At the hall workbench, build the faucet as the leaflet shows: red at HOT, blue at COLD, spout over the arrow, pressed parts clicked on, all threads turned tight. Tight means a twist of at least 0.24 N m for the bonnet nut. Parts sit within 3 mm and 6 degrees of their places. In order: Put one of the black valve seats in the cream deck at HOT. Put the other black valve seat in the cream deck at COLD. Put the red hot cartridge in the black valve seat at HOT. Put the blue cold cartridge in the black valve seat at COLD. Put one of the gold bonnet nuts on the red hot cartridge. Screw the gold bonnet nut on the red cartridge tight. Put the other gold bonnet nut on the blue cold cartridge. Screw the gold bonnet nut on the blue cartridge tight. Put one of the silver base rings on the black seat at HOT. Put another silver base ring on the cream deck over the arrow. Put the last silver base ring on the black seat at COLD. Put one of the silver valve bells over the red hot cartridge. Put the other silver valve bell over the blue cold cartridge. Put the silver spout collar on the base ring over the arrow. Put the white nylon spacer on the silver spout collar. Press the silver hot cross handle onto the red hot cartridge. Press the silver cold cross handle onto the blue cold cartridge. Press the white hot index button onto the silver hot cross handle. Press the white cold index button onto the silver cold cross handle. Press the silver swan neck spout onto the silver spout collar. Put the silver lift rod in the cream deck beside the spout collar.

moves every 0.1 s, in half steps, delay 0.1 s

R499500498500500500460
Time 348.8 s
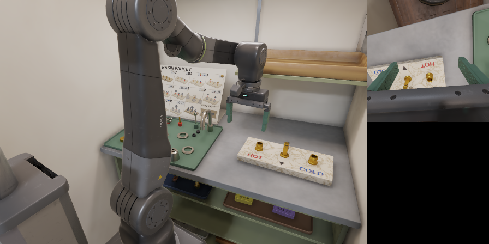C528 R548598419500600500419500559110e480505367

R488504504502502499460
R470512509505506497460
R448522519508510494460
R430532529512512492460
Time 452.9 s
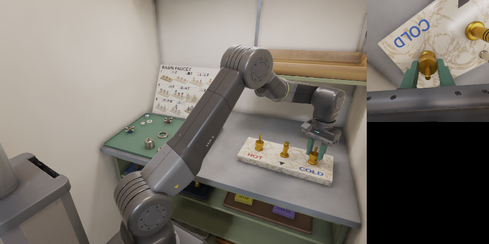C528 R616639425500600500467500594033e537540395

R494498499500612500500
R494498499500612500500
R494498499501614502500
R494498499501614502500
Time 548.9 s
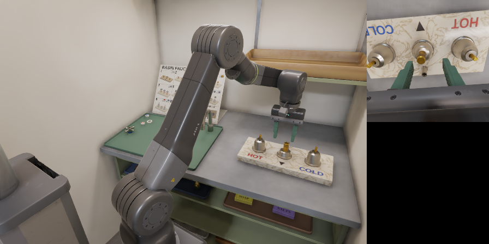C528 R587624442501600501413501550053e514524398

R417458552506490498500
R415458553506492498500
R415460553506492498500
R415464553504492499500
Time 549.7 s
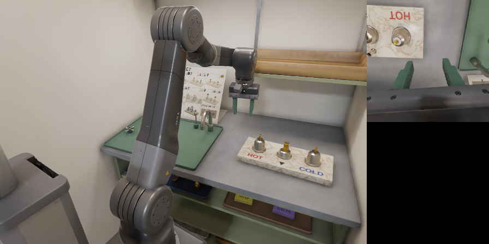C528 R551608467504600509407501538051e491515396

R412484556506492498500
R410486557506492498500
R410490557506490498500
R412494556507490500500
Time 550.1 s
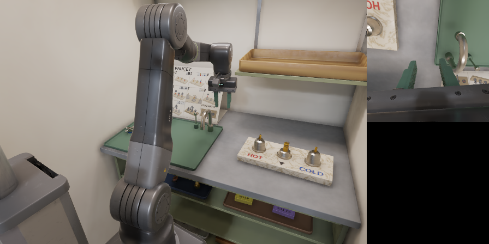C528 R532605480505599513405501532041e483514398

R412496556507492500500
R412500556506492498500
R410502557506490498500
R410504557507490500500
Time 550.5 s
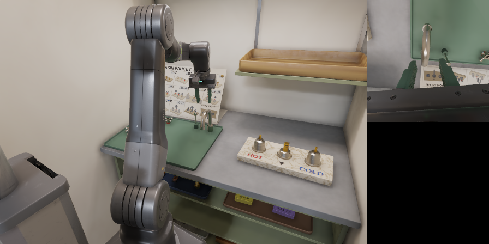C528 R513605493506598518403501526041e476515402

R411508554507492500500
R413514553507492500500
R414520555507490500500
R415528553506490501500
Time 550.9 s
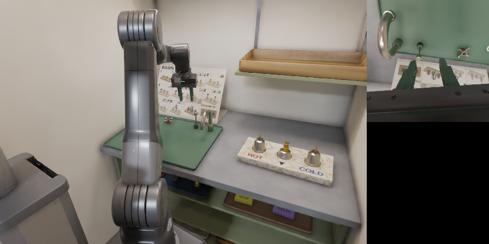C528 R494608506505597523402501519041e469519409

R417534552506492501500
R420538550507492500500
R421542547506492498500
R422548546507492500500
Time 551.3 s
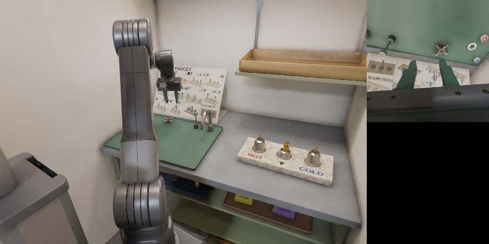C528 R476616518504596527401500513041e462525418

R425552547506492501500
R427552546506492501500
R425554547507492500500
R427554546507494500500
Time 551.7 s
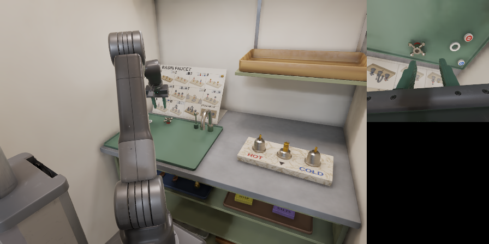C528 R459628529502595530400500507041e454535428

R430552543506494501500
R443542534503494501500
R461528524503496501500
R481512511
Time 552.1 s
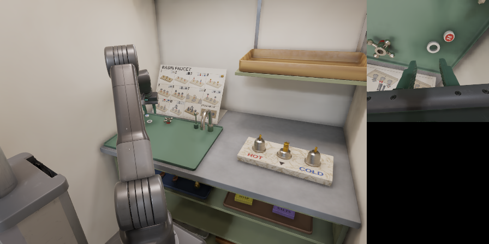C528 R445638538501594533400500503041e447544435

R496502501503498501500
hold
hold
hold
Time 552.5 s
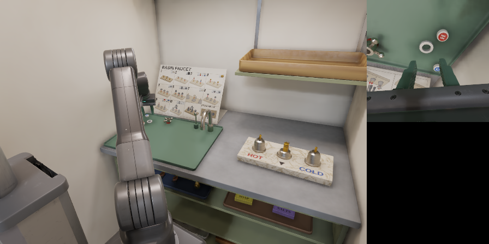C528 R444640539501594534400500502041e447544435

hold
R502496496
R504496495
hold
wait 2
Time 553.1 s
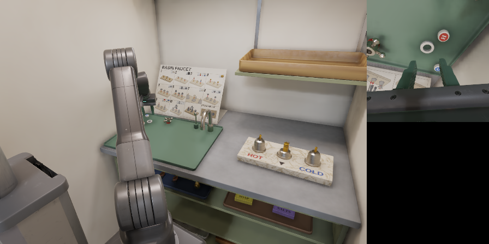C528 R444639539501594534400500502041e447544435

R501512497
R501526497
R501536497
R501538497
R501532497
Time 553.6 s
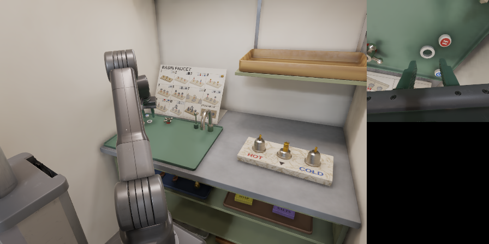C528 R444646539501594534400500502041e447547437

R501526497
R501512497
R501502497
hold
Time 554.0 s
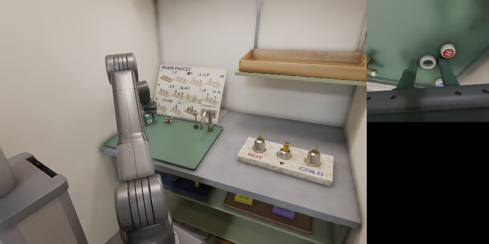C528 R444651539501594534400500502041e446549438

R501498497500500500482
hold
hold
hold
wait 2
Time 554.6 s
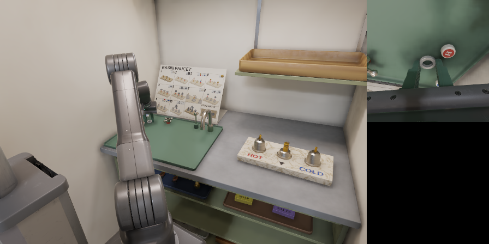C528 R444651539501594534400500502027e446549438

hold
R501496497500500500494
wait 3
R502476496
R506454491
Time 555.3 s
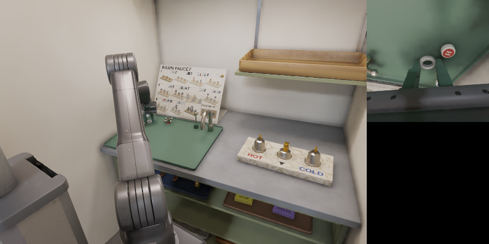C528 R444649538501594534400500502027e447548438

R523438470500504500500
R541436447500506500500
R556438433500506500500
R561448426500508500500
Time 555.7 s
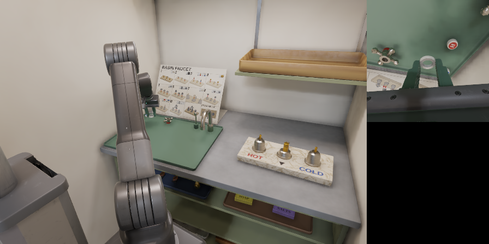C528 R452636529502594534400500505027e451535428

R562452424500508500500
R563454422499508498500
R563454422499508498500
R566456423500508500500
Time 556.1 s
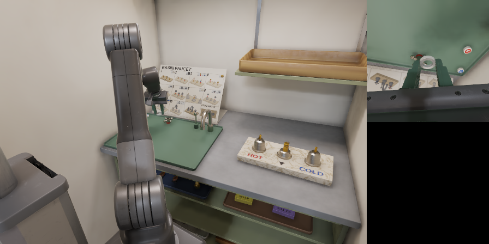C528 R466626512504594534401500511027e458522414

R569460423498508501500
R573464426498508501500
R575468429499508498500
R578472429499508498500
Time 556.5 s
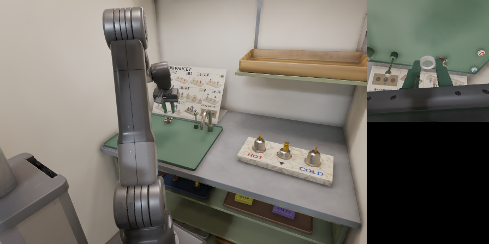C528 R481618496506594534401500517027e465514399

R582478429500510500500
R583484430500510500500
R586488434499508498500
R588492437499508498500
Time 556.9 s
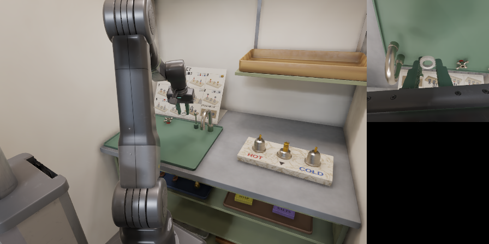C528 R499615481508594533403500523027e471509388

R591496438500510500500
R592498439500510500500
R590500440499510498500
R591500442499510498500
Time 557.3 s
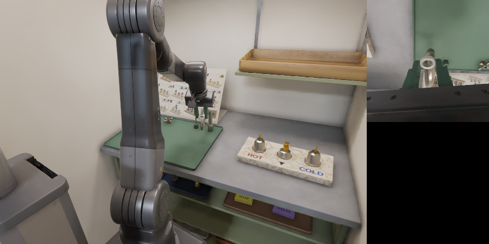C528 R519614468510594533405500530027e476507382

R592502444500510500500
R595504447500508500500
R595506451499508498500
R597508455499510498500
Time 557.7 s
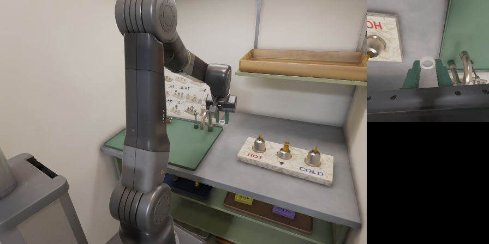C528 R539615457512594532407500536027e482507380

R598510459499510498500
R599514461499510498500
R600516465500510500500
R601518467500508500500
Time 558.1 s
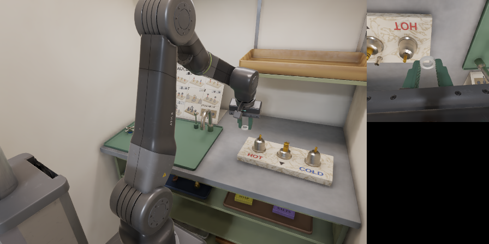C528 R561618448514594531410500543027e493510383

R600520470499508498500
R600520472501510497500
R600520472502510499500
R596518473500508500500
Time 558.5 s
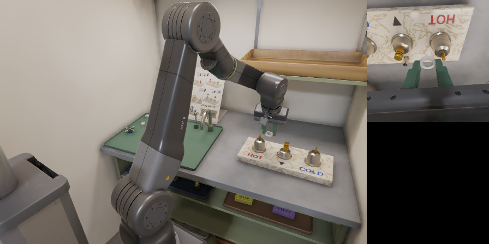C528 R584623442516594530413500549027e506516386

R570520478499506498500
R544522487499504498500
R519512492
R503502498
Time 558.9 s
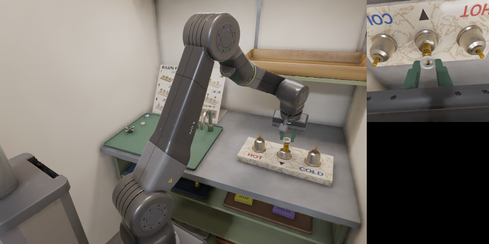C528 R595627438517594529414500551027e515521388

hold
hold
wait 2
R497498502
R495498503
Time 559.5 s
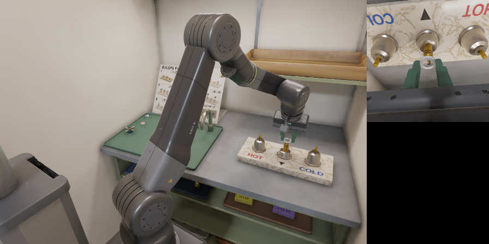C528 R595627439517594529414500551027e514521388

hold
hold
hold
R496508498
R496520498
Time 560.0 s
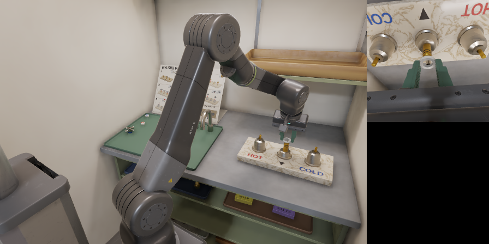C528 R594628439517594529414500551027e514521389

R499532498
R499538498
R497538499
R497528499
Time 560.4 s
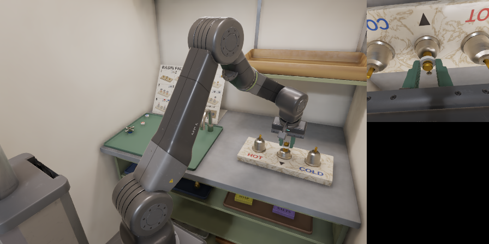C528 R594636439517594529414500551027e517523391

R497516499
hold
hold
R497498499500500500511
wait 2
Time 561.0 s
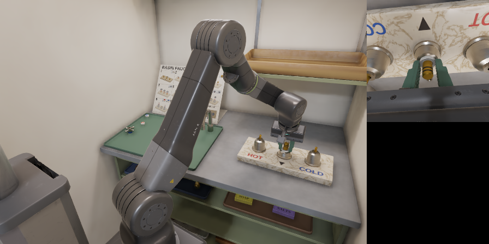C528 R594638439517594529414500551027e518524392

hold
hold
hold
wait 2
R499474498
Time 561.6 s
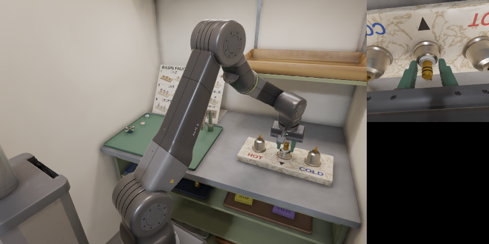C528 R594638439517594529414500551038e518524392

R496448501
R481424511
R464414525498498501500
R446416537497494502500
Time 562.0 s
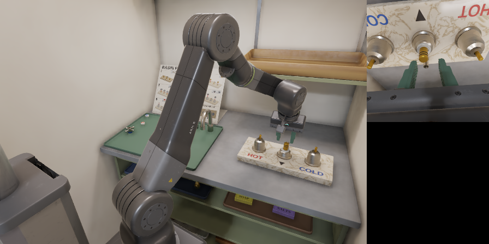C528 R591624442517594529414500551038e511519388

R432428547495494503509
R424444555495494503500
R417460560495492503500
R412478563492492503500
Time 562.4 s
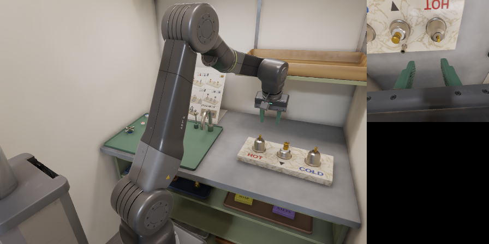C528 R575611453513596526411500546047e500514388

R411490564492492503500
R411498564495492503500
R409498562495490503500
R409500562493490505500
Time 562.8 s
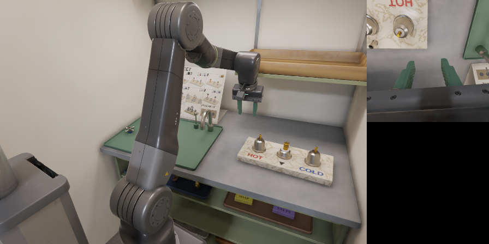C528 R556610468510597521409501541047e493514393

R409500565493492505500
R411500564495492503500
R411498564494492502500
R411498564494492502500
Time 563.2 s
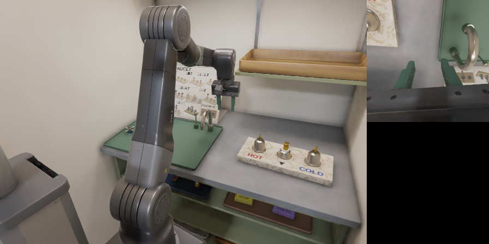C528 R536610482507598517406501535047e486516401

R411500564495492503500
R412498563495492503500
R412500563495492503500
R412500563494492502500
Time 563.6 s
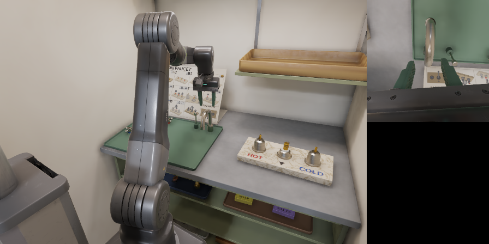C528 R517610497504599512404500529047e480520410

R412500563494490502500
R412506563494490502500
R413516560493492505500
R414528559495492503500
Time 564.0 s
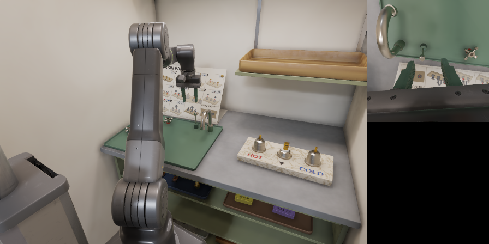C528 R498612512502600507403500523047e473528421

R419538558494492502500
R424548555494494502500
R429560552496494501500
R436568544497494502500
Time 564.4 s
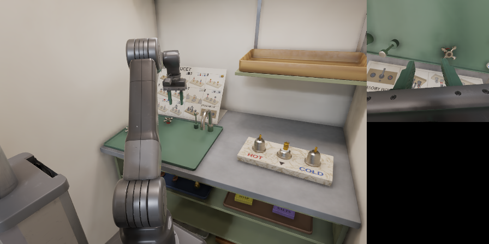C528 R481623524501600502402501518047e466541434

R442572540497494502500
R457564530498496501500
R472548519498498501500
R487522506
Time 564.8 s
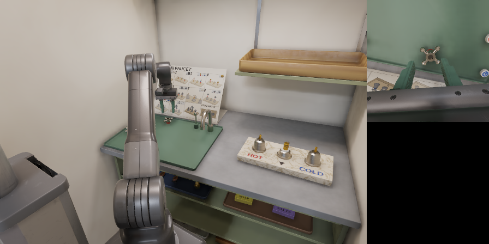C528 R471637532500600500401500515047e461552443

R497506499
hold
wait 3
R502496496
hold
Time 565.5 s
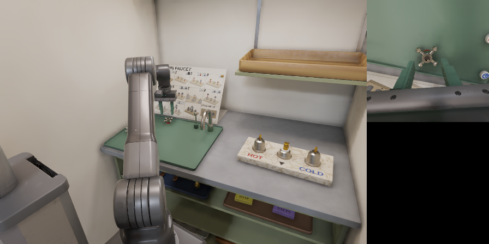C528 R471638532500600500401500515047e461553443

hold
hold
R502512496
R502528496500498500500
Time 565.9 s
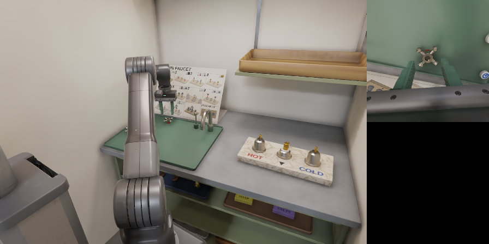C528 R471639532500600500401500515047e461553444

R502536499
R502536499
R501532497
R499526496
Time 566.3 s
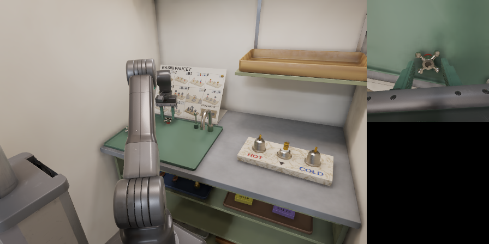C528 R471647532500600499401500514047e461556445

R501514497
R501502497
hold
R501496497502500499473
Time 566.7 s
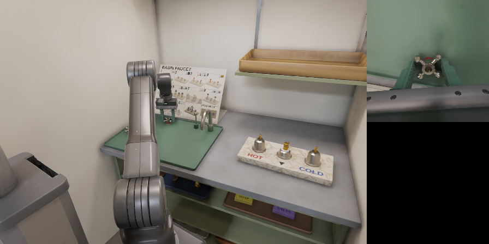C528 R471649532500600500401500514047e461557446

R501498497
hold
hold
hold
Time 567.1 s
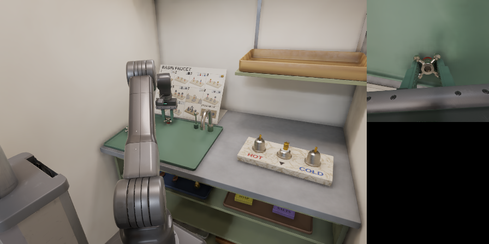C528 R471649532500600500401500514032e461557446

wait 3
R502476496
R505452489
R517434469500498500500
R530428445500496500500
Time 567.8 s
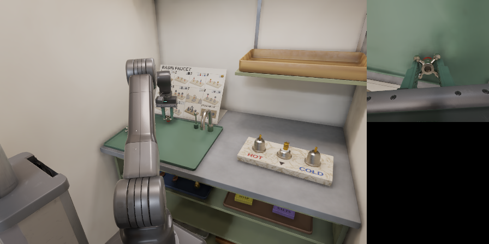C528 R472643530500600500401500514031e462551442

R539430430500494500500
R543438422498494501500
R548444418498494501500
R548444418500492500500
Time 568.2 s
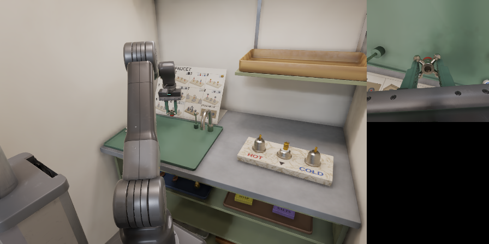C528 R480629515500600500400500509031e467534428

R551448416499492498500
R555452418499492498500
R561458419500492500500
R566466420498492501500
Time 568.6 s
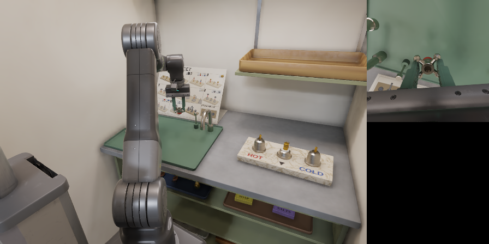C528 R492618498500600501400500503031e472521413

R570474422498492501500
R574480425499492498500
R578486427499492498500
R582490429500492500500
